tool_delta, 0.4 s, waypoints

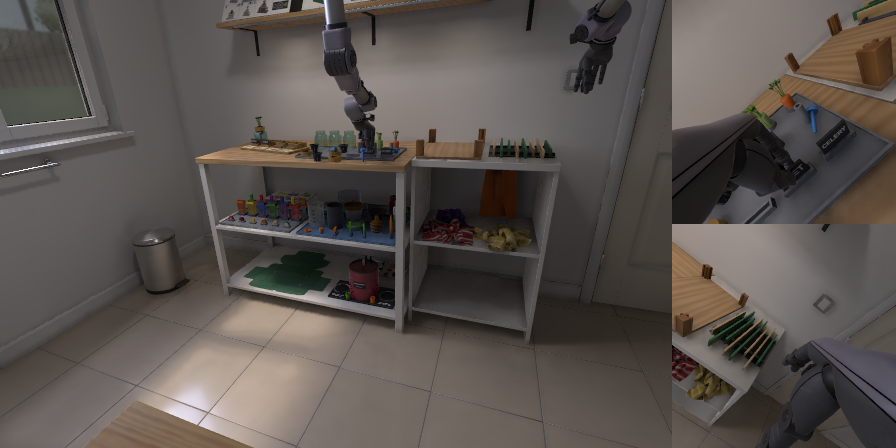R 801 76 1252, 0 100 0, 39 0 92, 96, tips 15 -12 123, 26 105 124, 5 106 125, -16 106 122, -40 102 103. L 135 297 1643, 2 100 5, -51 5 -86, 1, tips 15 -38 125, 21 -54 127, 5 -53 126, -11 -40 66, -27 -38 59. Base. Camera 1206, -2 37 93, 100 6 0

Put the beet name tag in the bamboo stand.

R501500500 L500500496500500500499t502485494i499507496m500504496r500500496l500500497 B500500500
